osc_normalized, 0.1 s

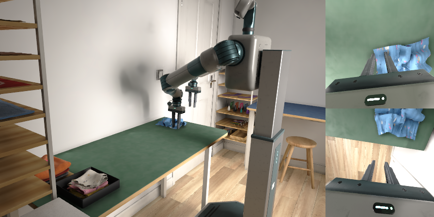R 612 -381 908, 0 0 -100, 100 2 0, 35. L 585 -99 794, 1 0 -100, 100 1 1, 34. Base. Camera -464 1469 1396, 58 -78 -24, -80 -61 2

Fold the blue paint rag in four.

[0.000, 0.000, 0.000, 0.000, 0.000, 0.000, 0.45, 0.009, -0.002, 0.000, 0.000, 0.000, 0.000, 0.63, 0.000, 0.000, 0.000]
